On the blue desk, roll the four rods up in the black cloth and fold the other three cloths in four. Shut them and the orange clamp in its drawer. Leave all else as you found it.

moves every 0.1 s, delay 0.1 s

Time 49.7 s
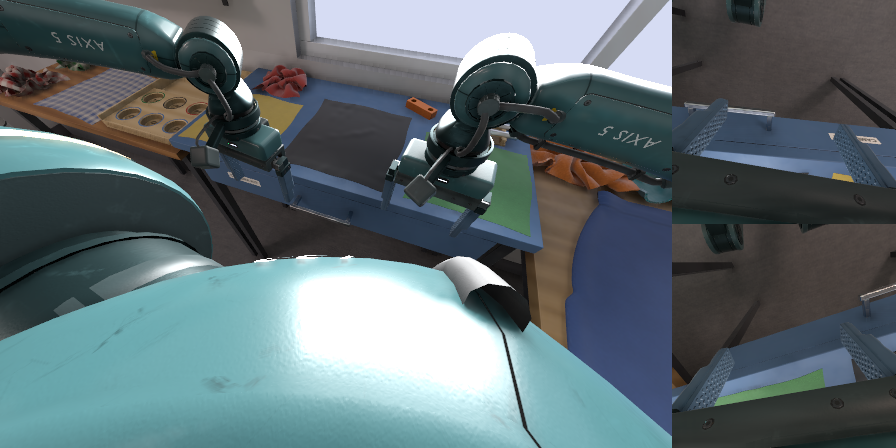C557 R536582305500600499411500546110e603533272 L465583326501600500411500546110e394510309 E527557

hold
R500498500 L500498500
R500494500e500494500 L500494500e500494500
R500488500e500488500 L500488500e500487500
R500482500e500481500 L500482500e500481500
R500478500e500478500 L500477500e500479500
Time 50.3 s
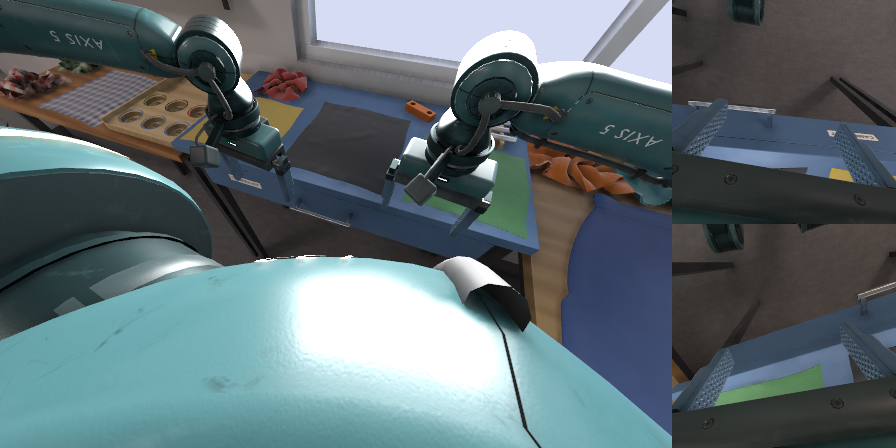C557 R536582305500600499411500546110e603534272 L465583326501600501411500546110e394511308 E527557

R500472500e500475500 L500472500e499477499
R500473500e500476500 L500473500e499477499
R500476500e500477500 L500477500e500477500
R500477500e500477500 L500478500e500477500
R500477500e500477500 L500477500e500477500
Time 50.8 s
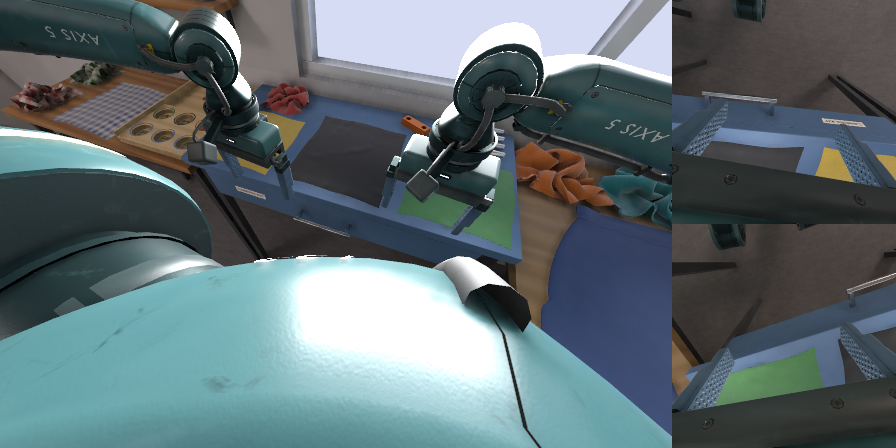C557 R536580305500600499411500546110e603533272 L465581326501600501411500545110e394511308 E527557

R500477500e500477500 L500477500e500477500
R500478500e500478500 L500478500e500477500
R500479500e500478500 L500479500e500478500
R500479500e500478500 L500478500e500478500
R500479500e500478500 L500479500e500478500
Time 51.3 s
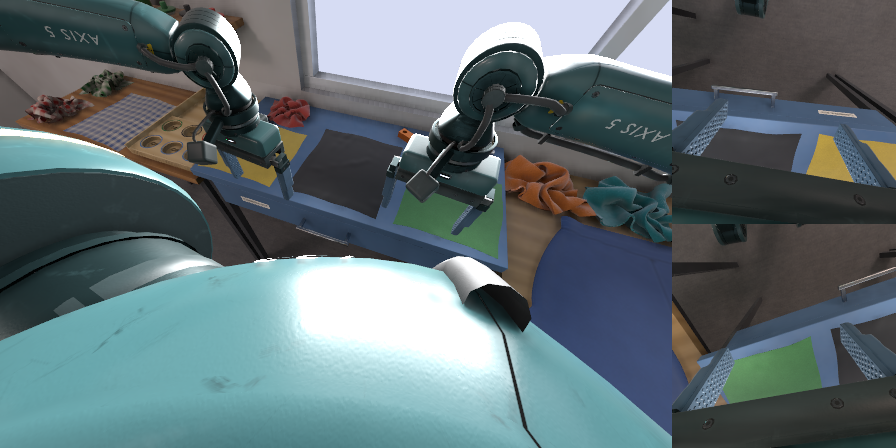C557 R536580305500600499411500546110e603533272 L465581326501600501411500546110e394511308 E527557

R500479500e500479500 L500479500e500478500
R500479500e500479500 L500479500e500479500
R500479500e500479500 L500478500e500479500
R500479500e500479500 L500479500e500479500
R500481500e500480500 L500481500e500479501
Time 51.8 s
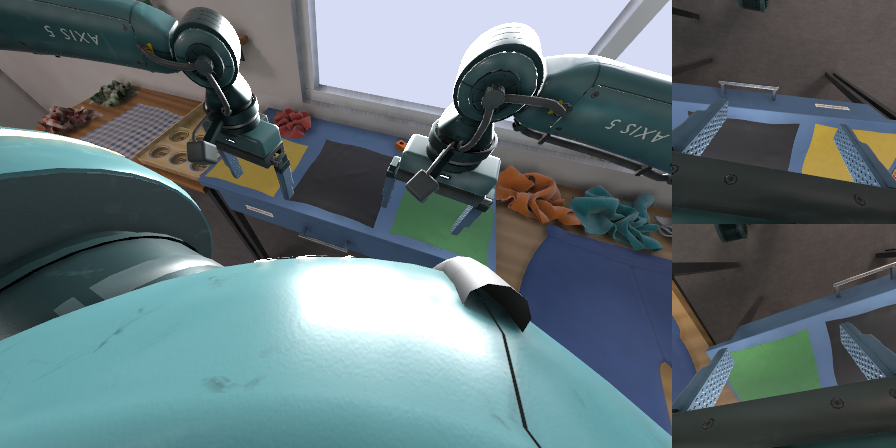C557 R536580305500600499411500546110e603533272 L465581326501600500411500546110e394511308 E527557

R500485500e500482500 L500486500e501479502
R500491500e500488500 L500492500e502486502
L500497500
hold
hold
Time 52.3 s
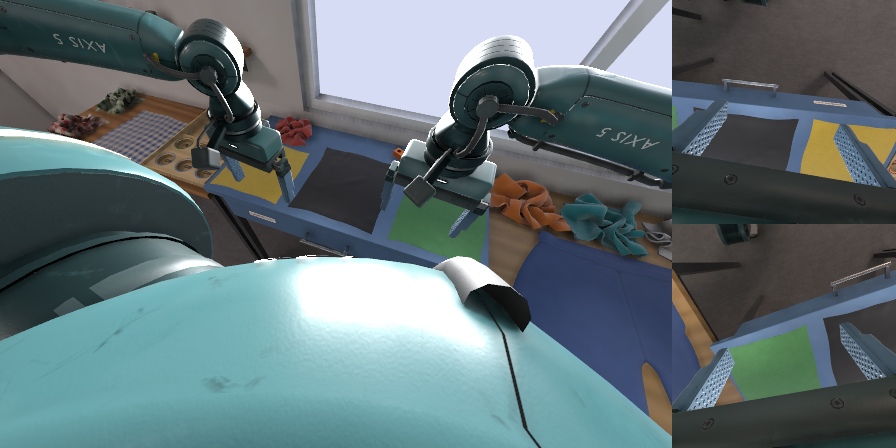C557 R536582305500600499411500546110e603533272 L465583326501600500411500546110e394510309 E527557

hold
hold
R500500500 B500501500
B501504502
B502510504
B503517506
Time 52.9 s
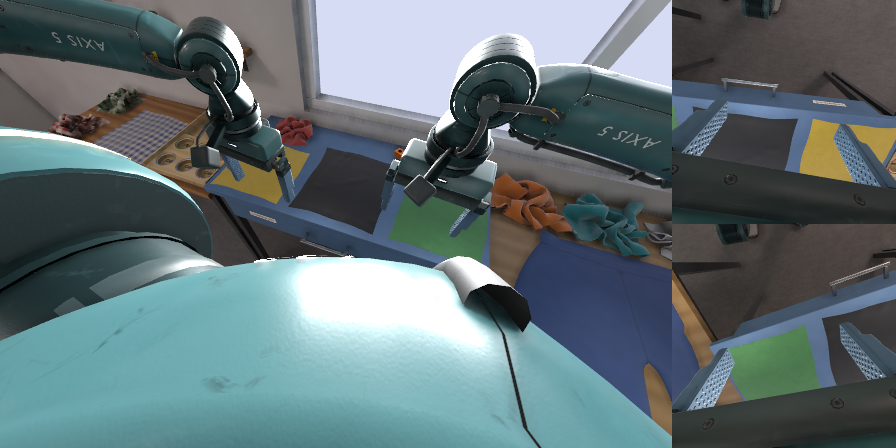C557 R536582305500600499411500546110e603533272 L465583326501600501411500546110e394510309 E527557

B503523507
B504527509
B505531511
B505534513
B505536513
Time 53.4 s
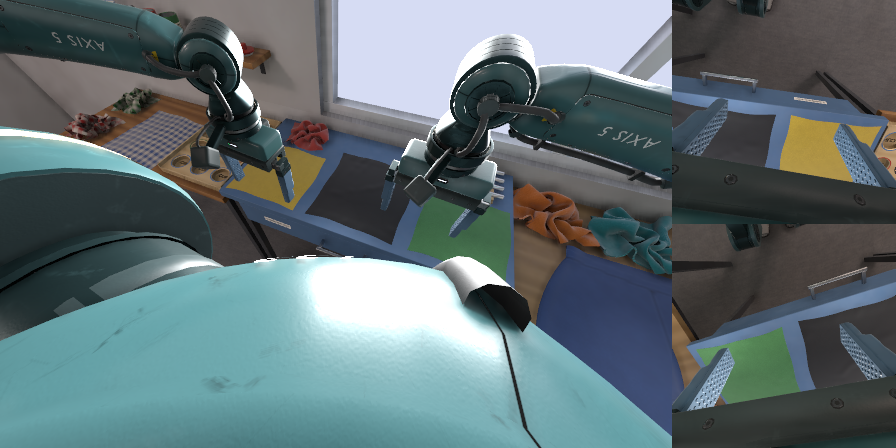C557 R536582305500600499411500546110e605533271 L465583326500600501411500546110e396510308 E527557

B506537513
B506537513
B506536513
B505534512
B505530511
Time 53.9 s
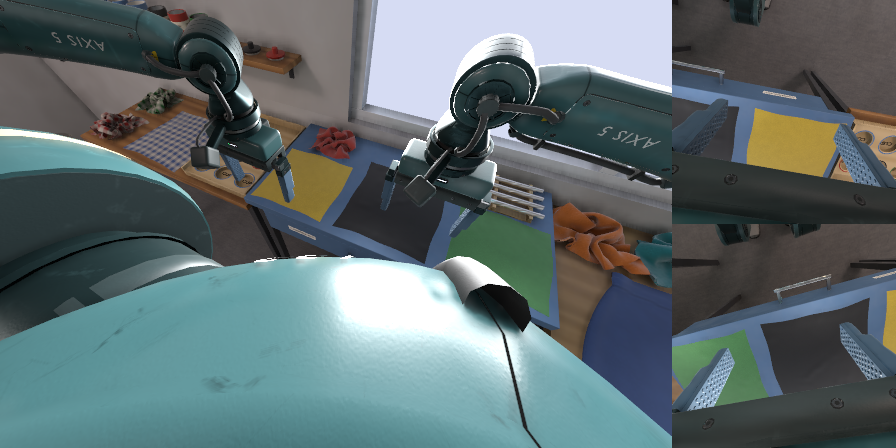C557 R536582305500600499411500546110e605533270 L466583326501600500411500546110e396510308 E527557

B504526509
B503521507
B502515505
B501509504
hold
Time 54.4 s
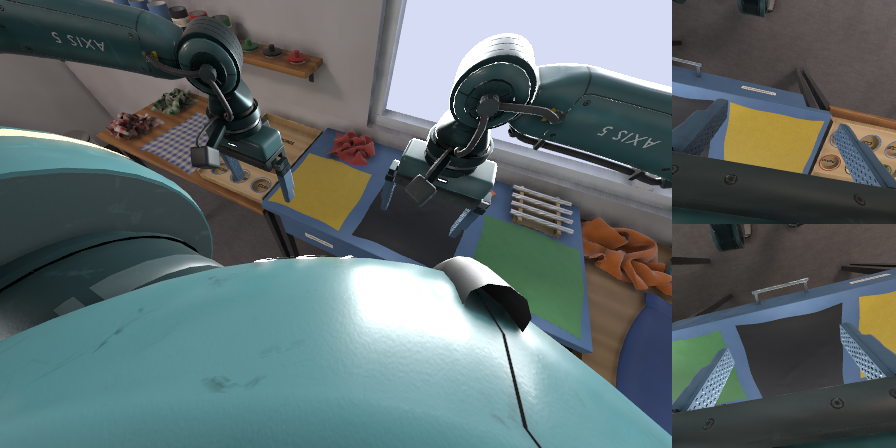C557 R536582305500600499411500546110e604533271 L466583326501600500411501546110e395510308 E527557

hold
hold
hold
hold
hold
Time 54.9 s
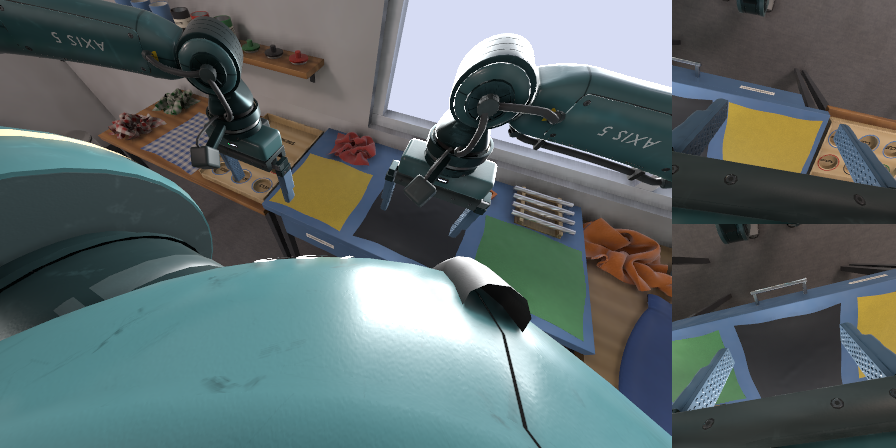C557 R536582305500600499411500546110e603533272 L466583326501600501411500546110e394510309 E527557

E488496
E462488
E430479
E408472
E406472
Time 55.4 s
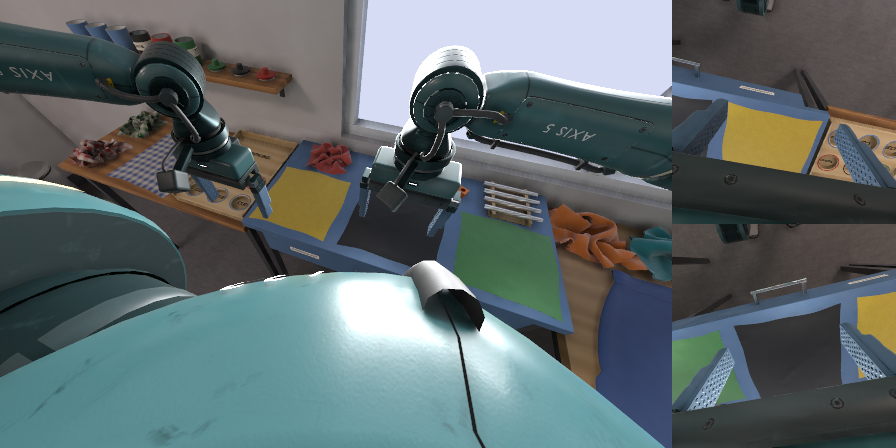C554 R523583309500600499405500530110e595534288 L450584318501600501405500530110e383511289 E518554

E427478
hold
hold
hold
hold
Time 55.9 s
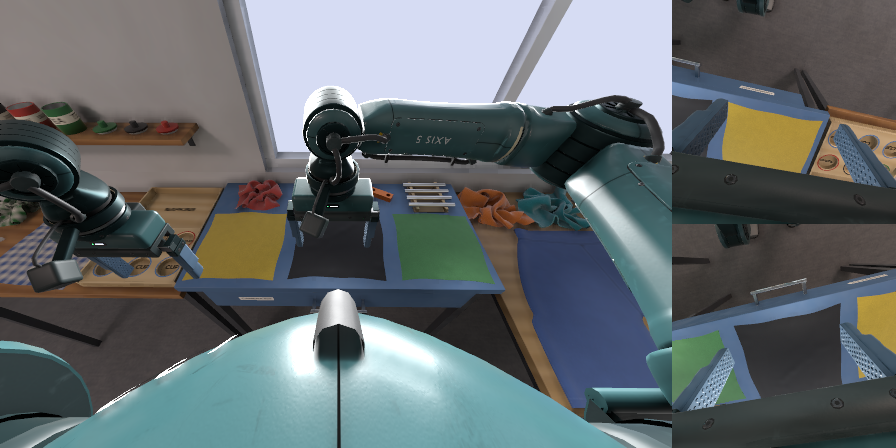C549 R499585311500600499400500500110e574536312 L427586298500600501400500500110e372513250 E500549

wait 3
B504500500
B517500500
B533500500
B546500500
B551500500
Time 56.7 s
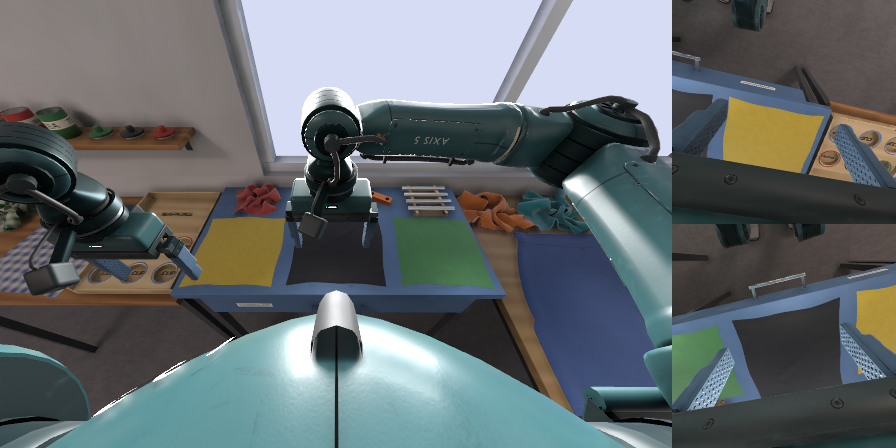C548 R499584312500600500400500500110e574536314 L427585298500600501400500500110e371513250 E500549

B546500500
B533500500
hold
hold
hold
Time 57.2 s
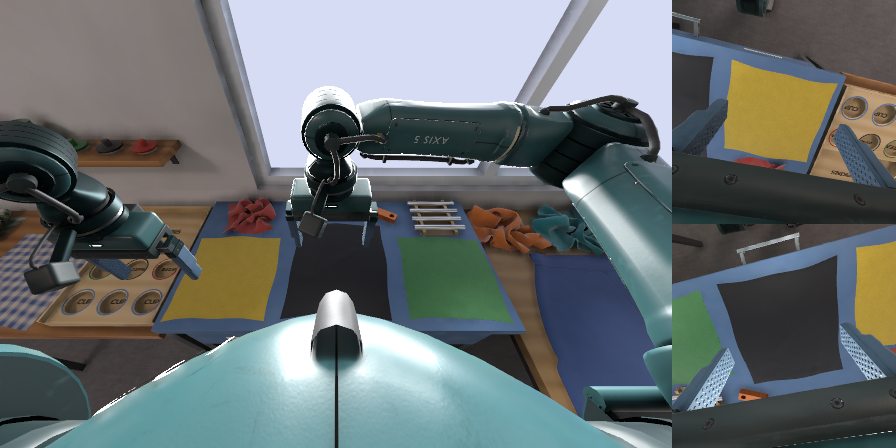C549 R499585311500600499400500500110e574535311 L427586297500600500400500500110e371513248 E500549

hold
hold
hold
hold
hold
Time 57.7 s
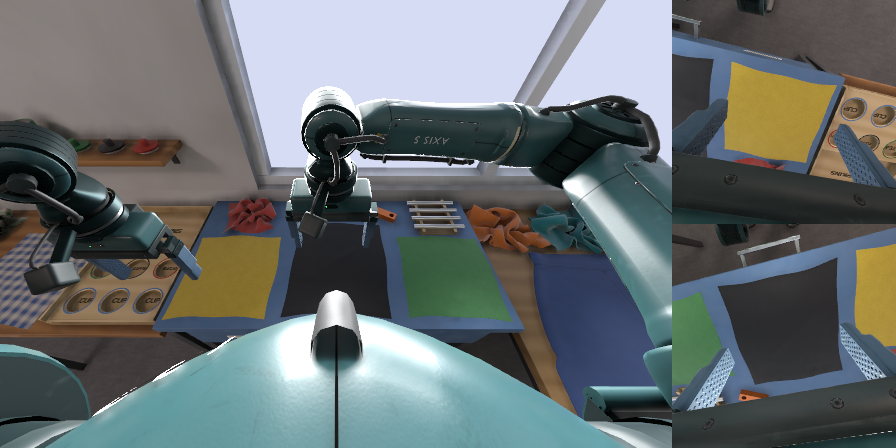C548 R499585311500600499400500500110e574536312 L427586298500600501400500500110e371513249 E500549

R500506500e500505500 L500506500e500505500
R500514500e500514500 L500514500e500514500
R500521500e500521500 L500521500e500521500
R500523500e500523500 L500523500e500523500
R500521500e500521500 L500521500e500522500
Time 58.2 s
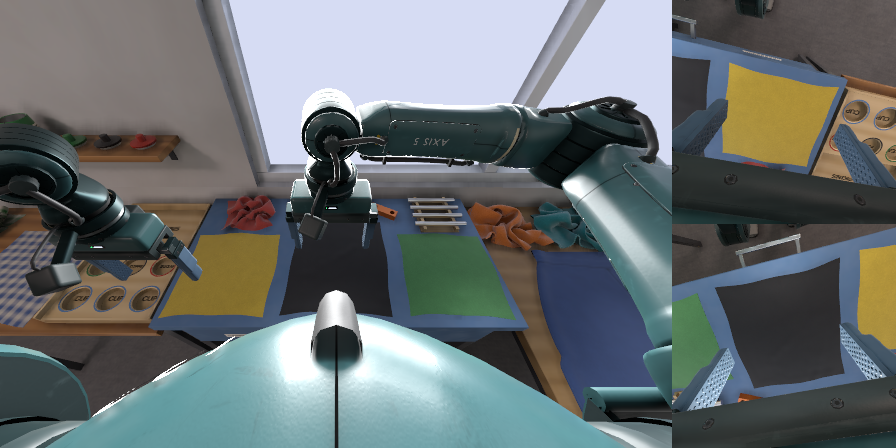C548 R499585311500600499400500500110e574536312 L427586298500600501400500500110e371513249 E500549

R500514500e500515500 L500514500e500516499
hold
hold
hold
hold
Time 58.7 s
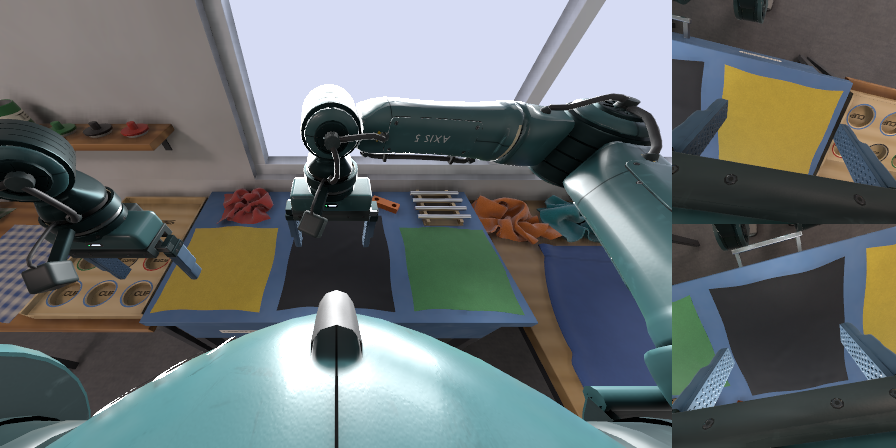C548 R499584311500600499400500500110e574535312 L427585298500600501400500500110e371513249 E500549

R500501500
R505502503500503500494
R518506511502509502500
R530510519503515503490
R535511522503518503500
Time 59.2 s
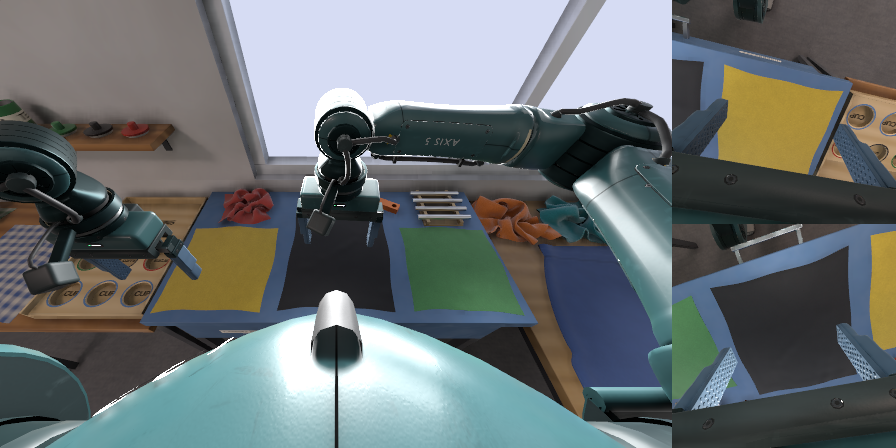C548 R504586314499600501400499508100e578536312 L427586298500600501400500500110e372513249 E500549

R535511522503518503494
R534511521503518503500
R535511522504518503494
R534510522504517503500
R534510521503517503493
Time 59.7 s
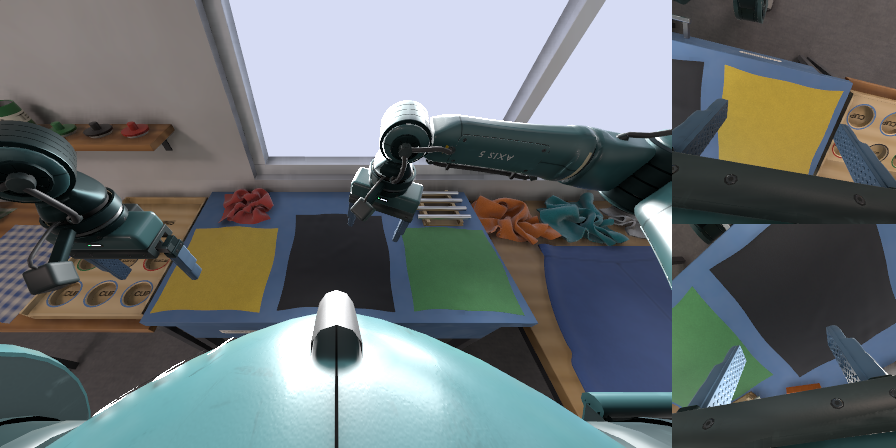C548 R521592326494600508409492540084e596540304 L427586298500600501400500500110e371513249 E500549

R534511522503518503500
R534511522503518503494
R535511522504518503500
R535510521504518503493
R535511521503518503500
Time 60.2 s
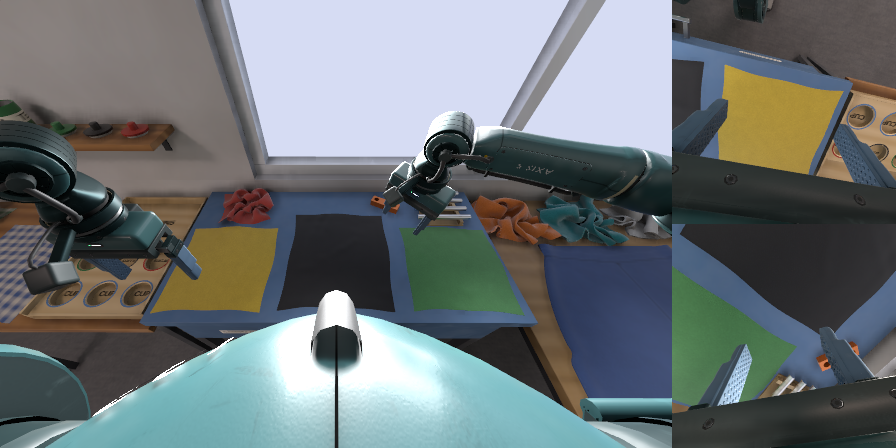C548 R539597337493598516426484566067e609543295 L427586298500600501400500500110e371513249 E500549

R534511522503518503494
R534511522503518503500
R534510522504518503493
R535510521504517503500
R535511522504517503494
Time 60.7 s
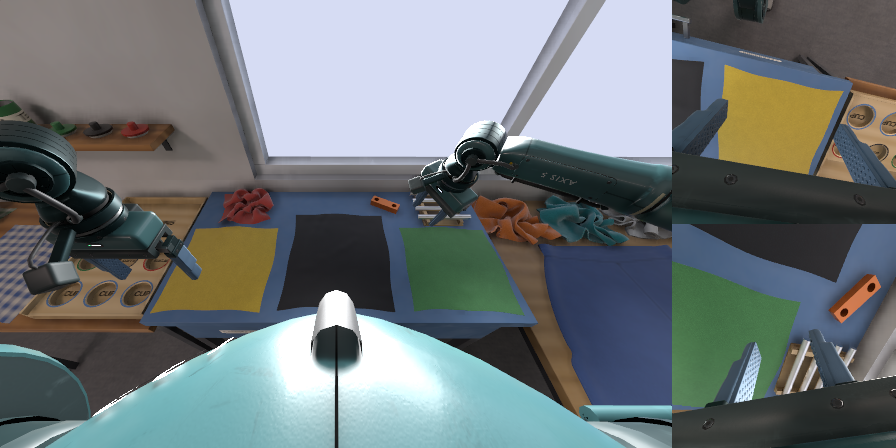C548 R557603348493597524452476585051e617546287 L427586298500600501400500500110e371513249 E500549

R535511522503518503500
R534511522503518503493e506500492
R534510522504518503500
R534510521504518503494
R535511521503518503500
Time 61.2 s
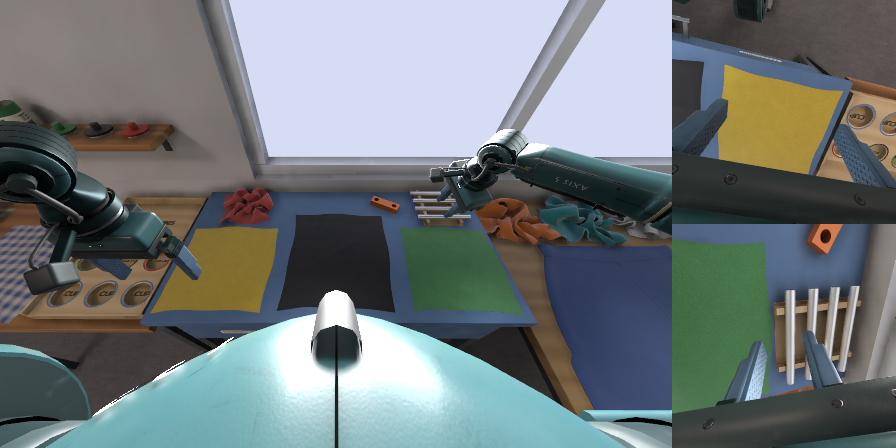C548 R575609360497595531482469593034e620547282 L427586298500600501400500500110e371513249 E500549

R530509518503515503500
R516505511502508501500
R505502503501503500500
hold
hold
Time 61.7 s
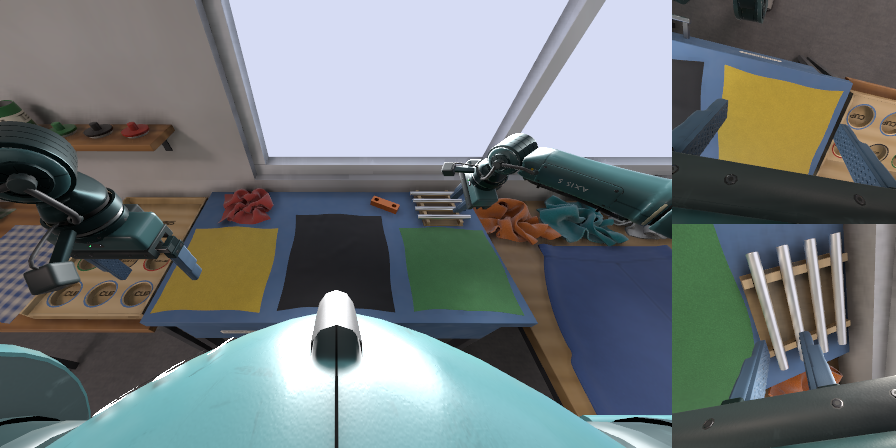C548 R584612366500594534500466594032e620549282 L427586298500600501400500500110e372513249 E500549

hold
R495516499500499500497
R491531498
R493533501
R497522505
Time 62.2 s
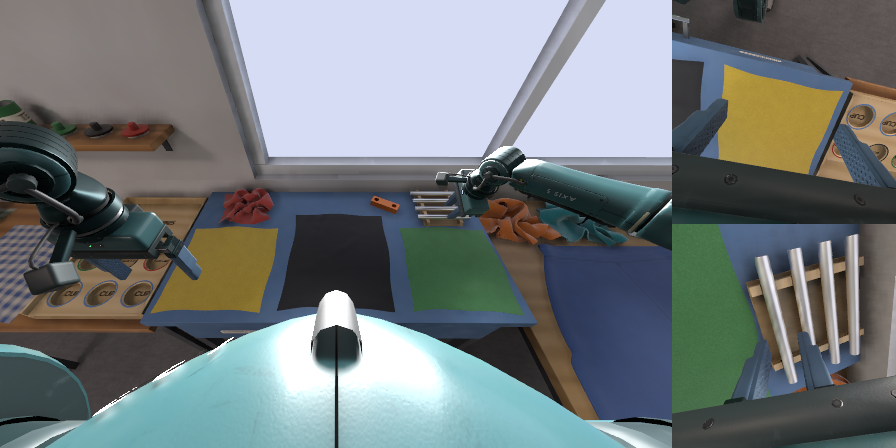C548 R582620365500594534499466594029e619552282 L427586298500600501400500500110e371513249 E500549

R500517506
R500515505
R500510503
R500504501
hold
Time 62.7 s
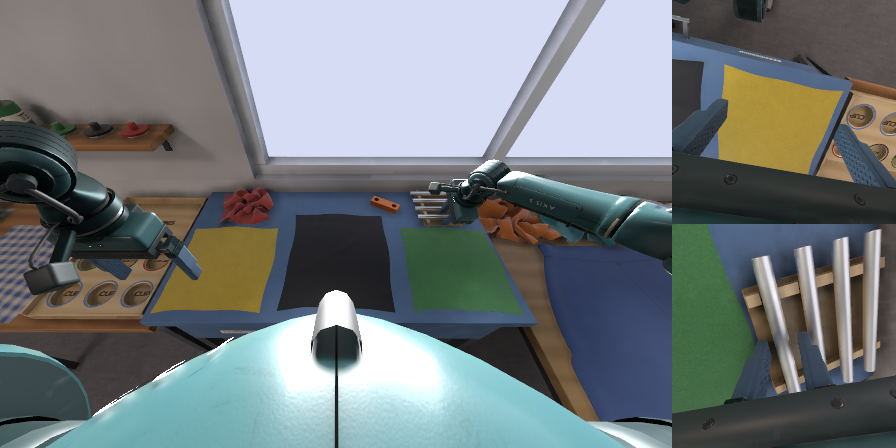C548 R582628368500594534499466594029e616555285 L427586298500600501400500500110e371513249 E500549

hold
hold
R500500500500500500479
hold
hold
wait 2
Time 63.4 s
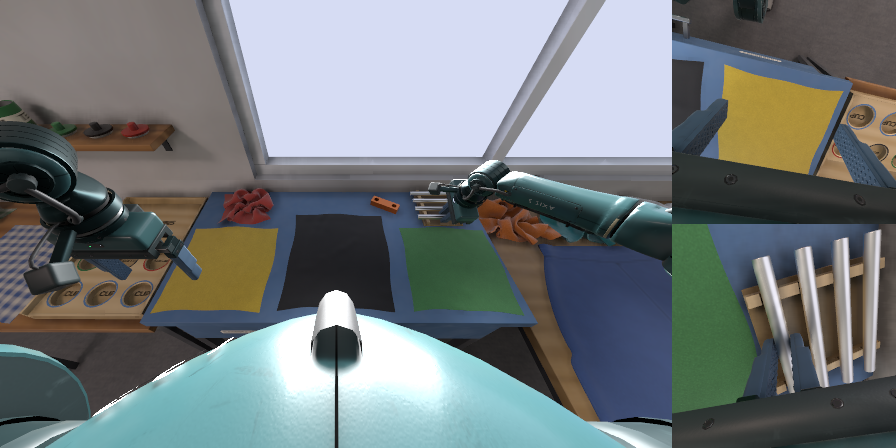C548 R582628368500594534499466594014e616556285 L427586298500600501400500500110e371513249 E500549

hold
R500488498
R498476495
R484469491
R468473488499500500500
R457484491496500500500
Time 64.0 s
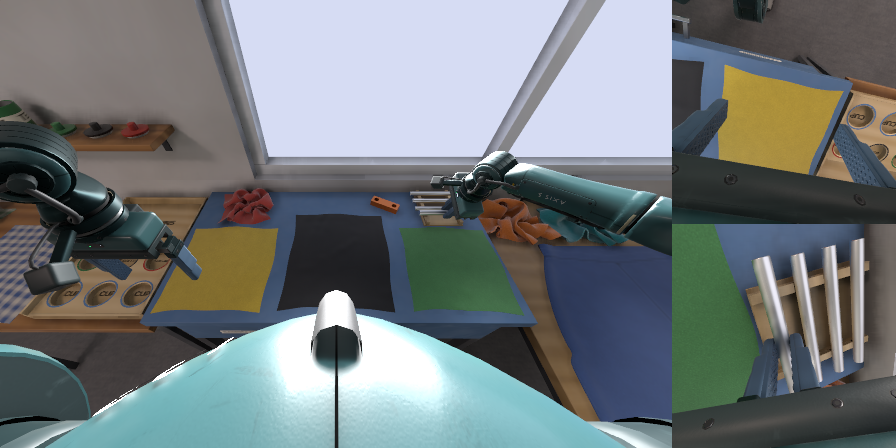C548 R580620366499594534499466594014e618553284 L427586298500600501400500500110e371513249 E500549

R452495495493500500500
R451501498492501500500e472500529
R451502498492501500500
R452502498492500500500
R452502497492500500500
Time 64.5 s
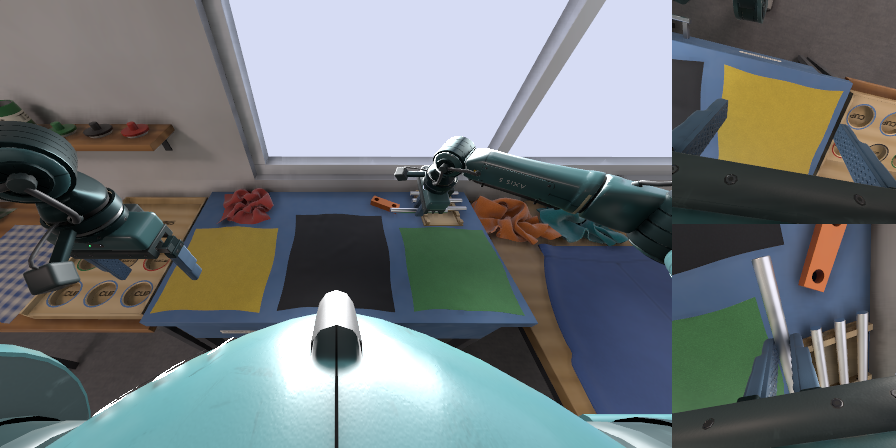C548 R556616363500597524500476597014e607552295 L427586298500600501400500500110e372513249 E500549

R452502498492501500500
R452501498492501500500
R451502498492500500500
R452501498493500500500
R452502498493500501500
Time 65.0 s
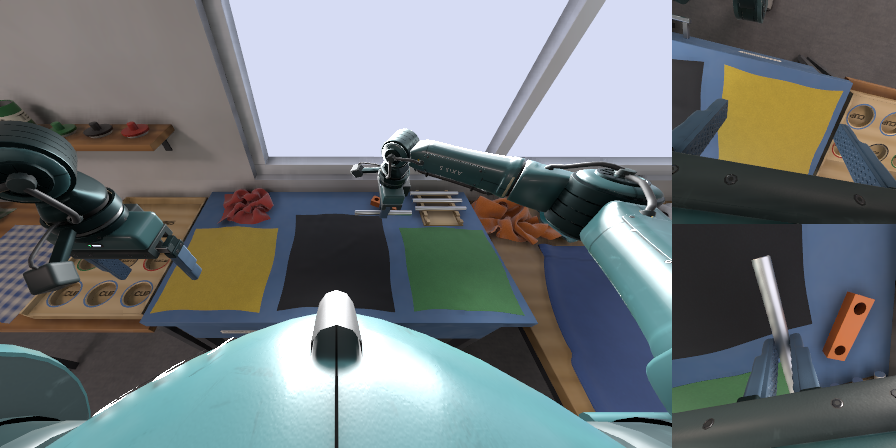C548 R531617361501600509501491600014e587554307 L427586298500600501400500500110e371513249 E500549

R453502498493500501500
R460507498495500500500
R467512499
R472515500
R474515501
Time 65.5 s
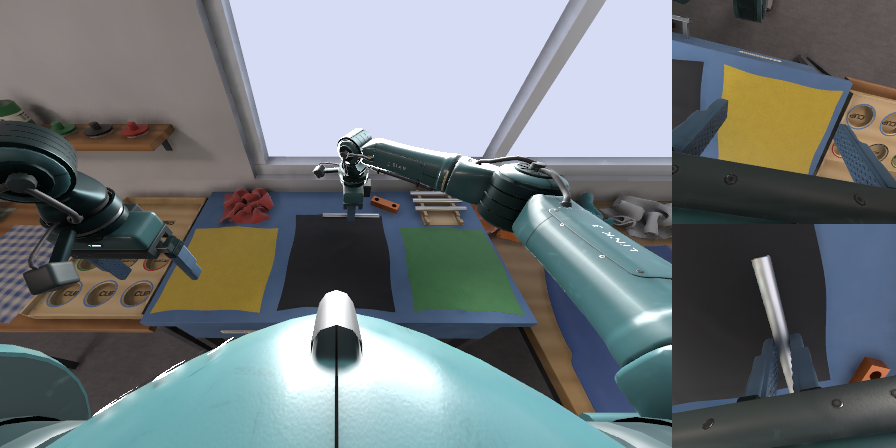C548 R509620360501600499501501600014e565556312 L427586298500600501400500500110e372513249 E500549

R483516501
R494516500
R500511500
hold
hold
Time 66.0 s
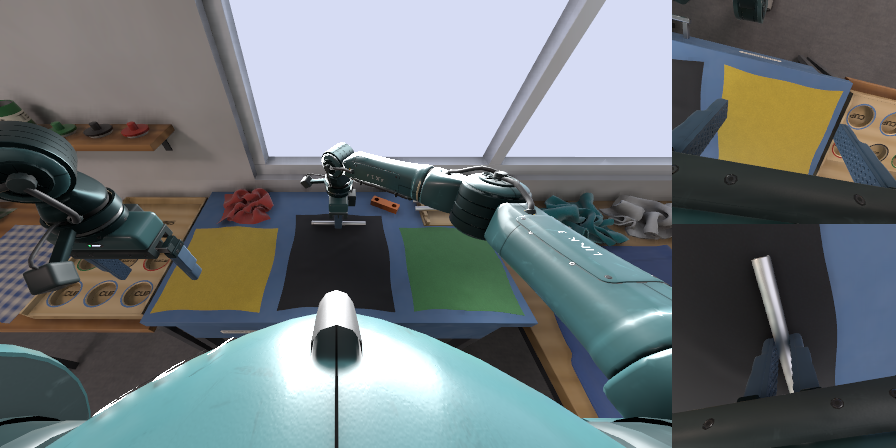C548 R502628360500600500501500600014e557559311 L427586298500600501400500500110e371513249 E500549

hold
R501500500
R501502500
R500503500
R500503500
R500503500
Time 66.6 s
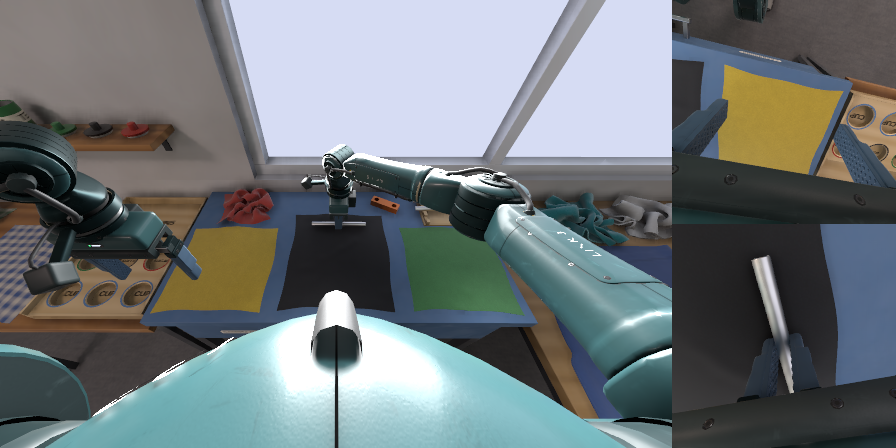C548 R502629360500600500501500600014e557560311 L427586298500600501400500500110e371513249 E500549

R500503500
R500503500
R500502500
R500502500
R500503500
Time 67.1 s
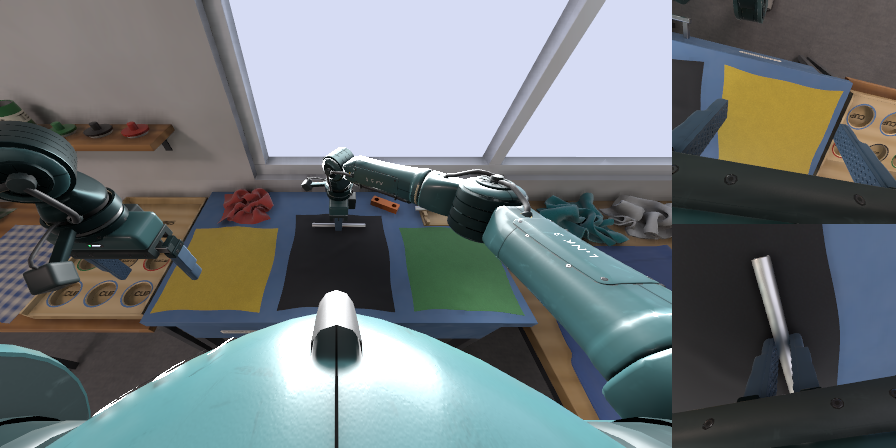C548 R502630360500600500501500600014e556560311 L427586298500600501400500500110e371513249 E500549

R500500500
hold
R500500500
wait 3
R500500500500500500510
R500500499500500500507
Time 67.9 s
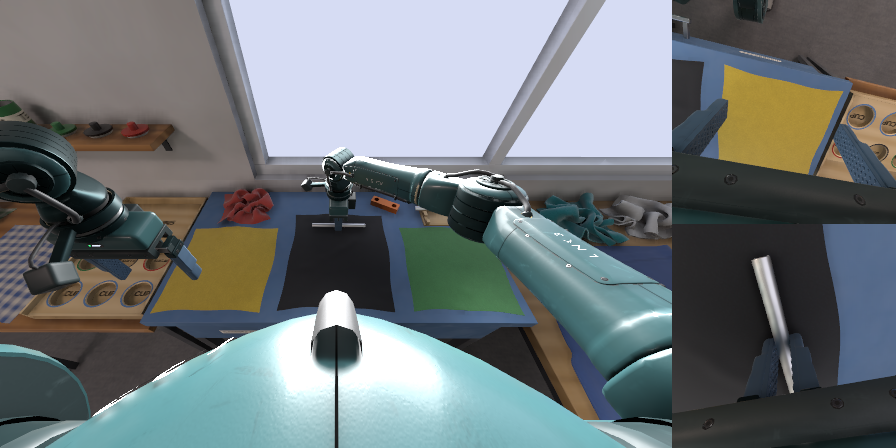C548 R502630360500600500501500600014e556560311 L427586298500600501400500500110e371513249 E500549

hold
hold
hold
R500492500
R500483500
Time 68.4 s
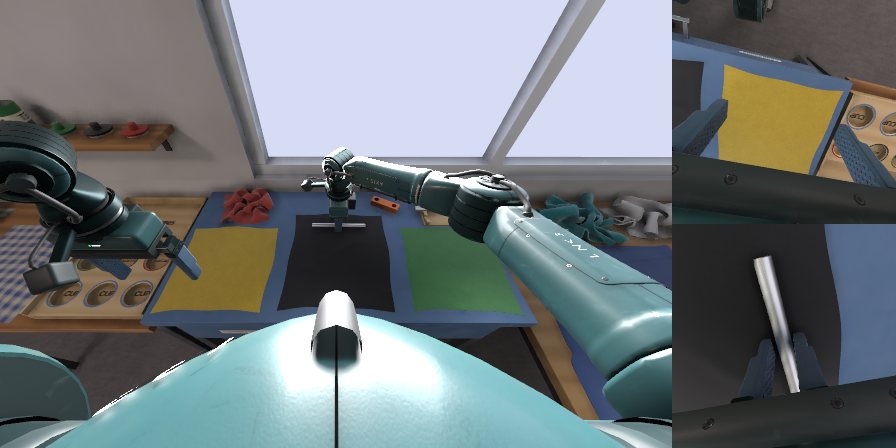C548 R502630360500600500501500600021e557560311 L427586298500600501400500500110e371513249 E500549

R500484501
R500493500
hold
hold
R507492501
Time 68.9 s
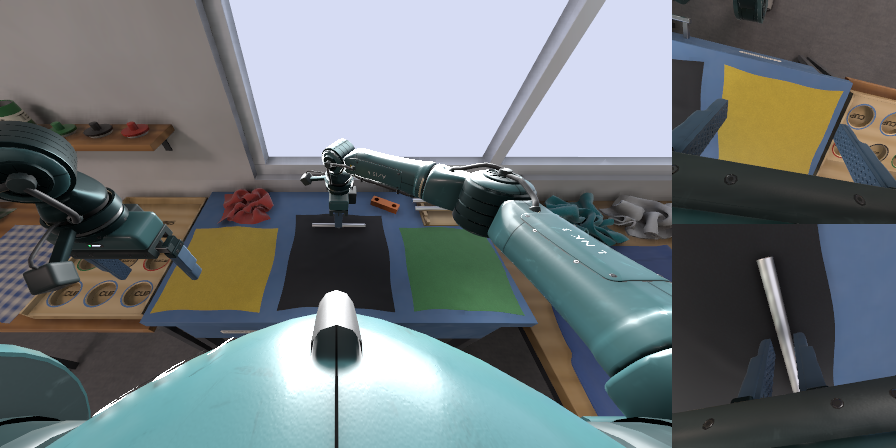C548 R502625360500600500501500600021e558558311 L427586298500600501400500500110e371513249 E500549

R515483503
R519478504
R521480503
R532486505503500500500
R545493507506500500503
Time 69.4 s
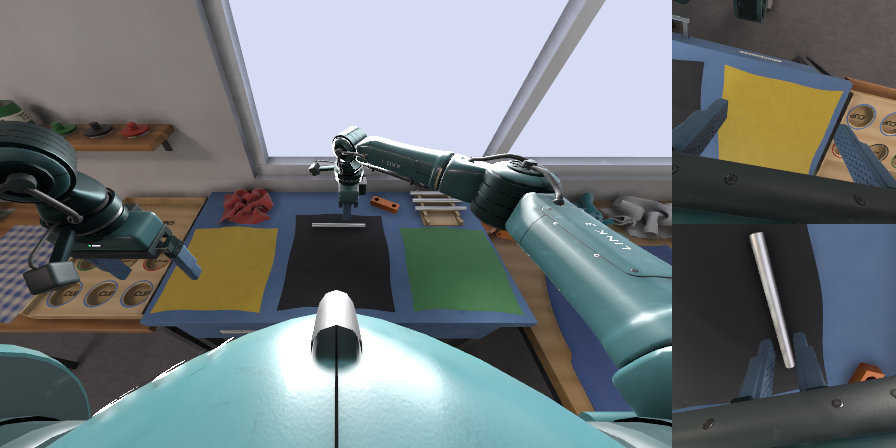C548 R509618361500600500501500600021e565554312 L427586298500600501400500500110e371513249 E500549

R552497507507500500500
R553497507508500500503
R552497507508500500500
R552497507508500500500
R553497507508500500500
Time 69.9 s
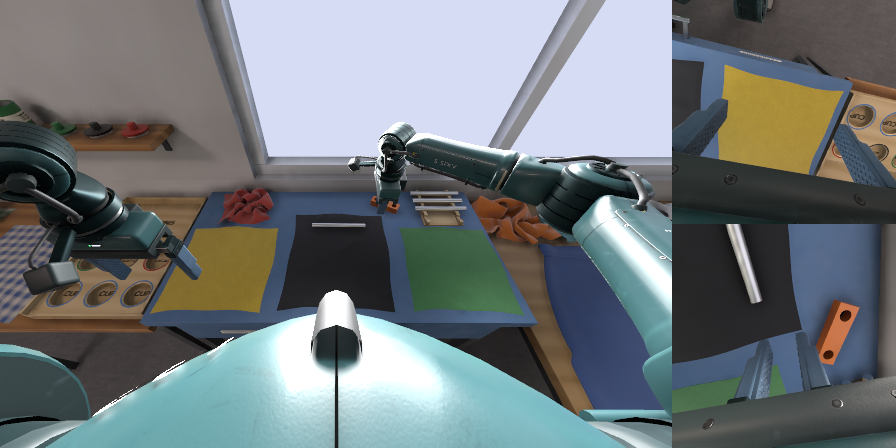C548 R534615365500599513501487599025e589552306 L427586298500600501400500500110e371513249 E500549

R552497507508500499503
R552497508507499499500
R552497508507499500500
R552497507508500500500
R551499507508500500500
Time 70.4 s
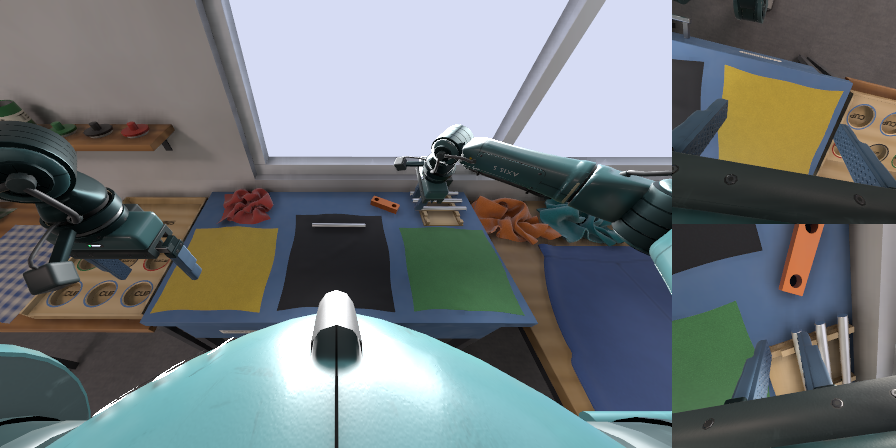C548 R561613369500596527500473596028e607551295 L427586298500600501400500500110e372513249 E500549

R546511510505500500500
R538524511
R522526509
R508518507
R500513505
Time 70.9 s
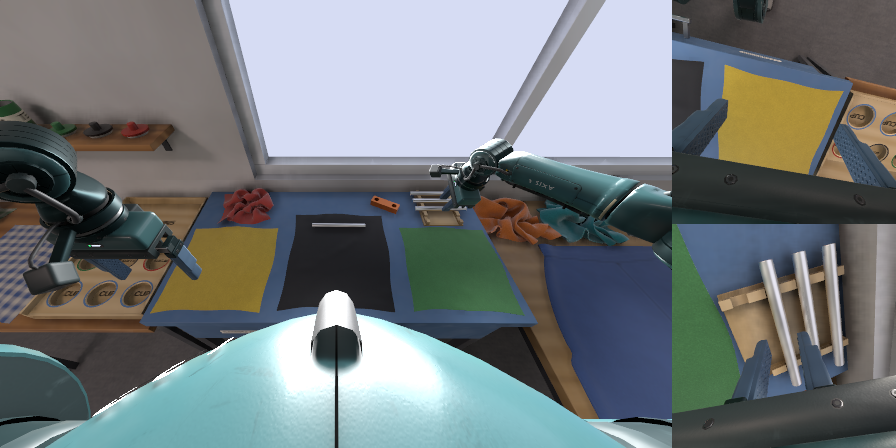C548 R582620374500594533500467594028e614553289 L427586298500600501400500500110e371513249 E500549

R499513504
R500514504
R500512505
R500507504
hold
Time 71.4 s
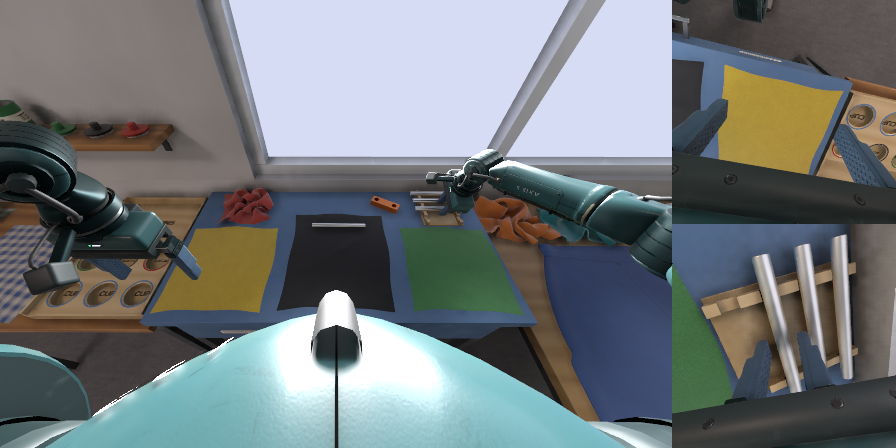C548 R582627376500594534500466594028e611556291 L427586298500600501400500500110e371513249 E500549

hold
R500500499
hold
hold
R500500500500500500480
hold
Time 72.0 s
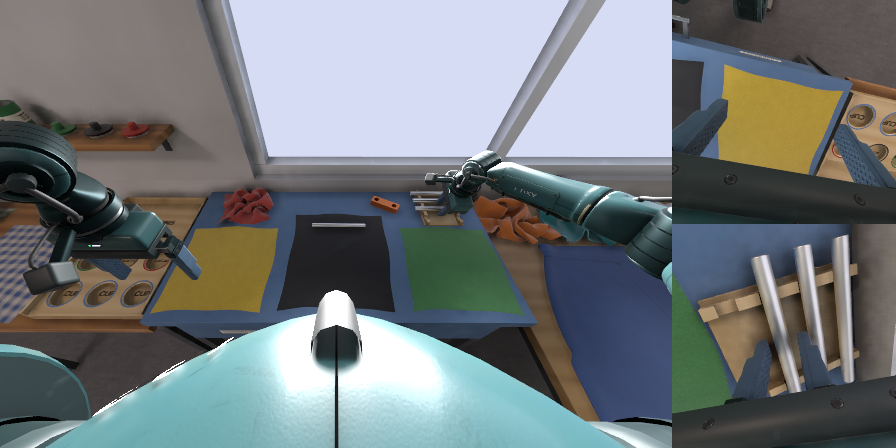C548 R582628377500594534500466594028e610557291 L427586298500600501400500500110e371513249 E500549

hold
hold
hold
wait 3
R500494499
R500488498
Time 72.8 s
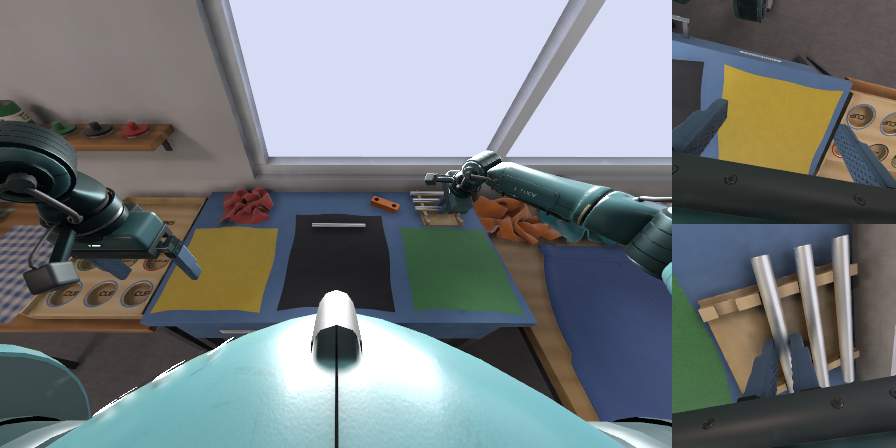C548 R582628377500594534500466594014e610557291 L427586298500600501400500500110e371513249 E500549

R500484498
R498484497
R491484493
R484485489
R480485487
